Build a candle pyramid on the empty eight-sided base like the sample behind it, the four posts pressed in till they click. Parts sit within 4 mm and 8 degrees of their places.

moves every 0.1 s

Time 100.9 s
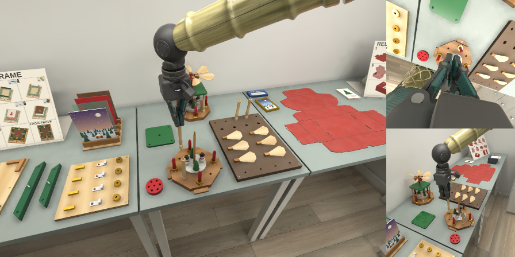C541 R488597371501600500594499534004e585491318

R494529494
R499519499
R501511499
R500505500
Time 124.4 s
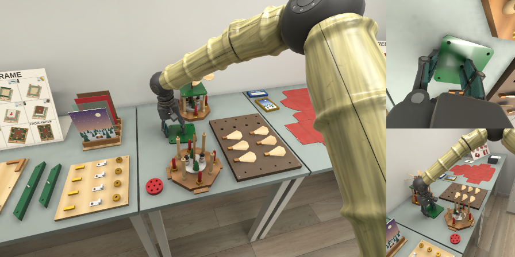C541 R482639406513599502599487510060e554518341

R521500501499498500500e517499500
R520500502500497500500e519500500
R520500501500497500500
R520500501500496500500
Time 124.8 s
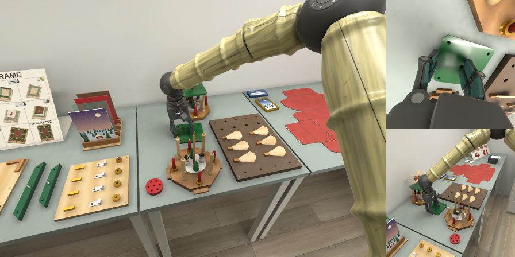C541 R491639407513599503598487514060e562517341

R519500501500496500500
R519500501500496500500
R518500501500495499500
R513500501500496499500
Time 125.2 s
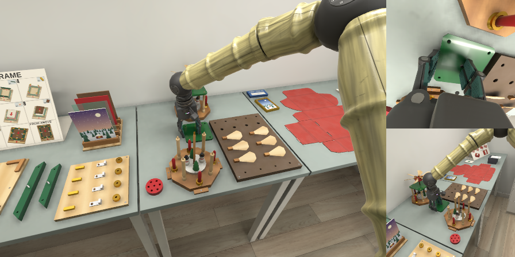C541 R499639407513599504597487520060e568516340

R508500501
R503500500500499500500
Re504502501
hold
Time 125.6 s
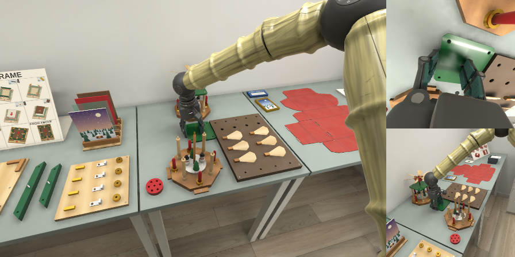C541 R501639407513599504596487523060e570516340

hold
hold
R503492501
R504485501
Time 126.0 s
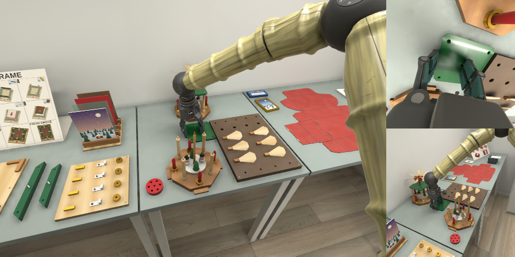C541 R501638407513599504597487523061e571516339

R506481501
R507481502
R508482502
R509483502e507493495
